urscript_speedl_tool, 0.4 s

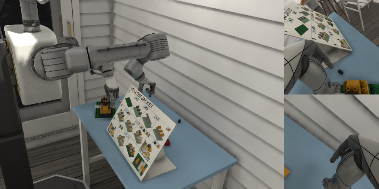R 63 679 1301, 1 100 0, 85 0 53, 26, tips 14 21 134, 17 80 135, 7 47 80, -11 44 71. L -150 715 1275, -1 100 0, -54 -1 84, 22, tips 14 -24 134, 17 -77 136, 6 -47 80, -11 -43 72. Base. Camera 1572, 3 46 89, 100 -6 0

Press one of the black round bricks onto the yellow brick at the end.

speedl(in_tool([-0.192, -0.006, -0.048, 0.01, 0.02, -0.28]), a=5) # right
rq_move(191) # right
set_thumb([0.000, 0.000, 0.000]) # right
set_index([0.000, 0.000, 0.000]) # right
set_middle([0.000, 0.000, 0.000]) # right
set_ring([0.000, 0.000, 0.000]) # right
speedl(in_tool([-0.020, -0.117, 0.085, 0.01, 0.00, 0.04]), a=5) # left
rq_move(201) # left
set_thumb([0.000, 0.000, 0.000]) # left
set_index([0.000, 0.000, 0.000]) # left
set_middle([0.000, 0.000, 0.000]) # left
set_ring([0.000, 0.000, 0.000]) # left
set_base([0.000, 0.000, 0.000])
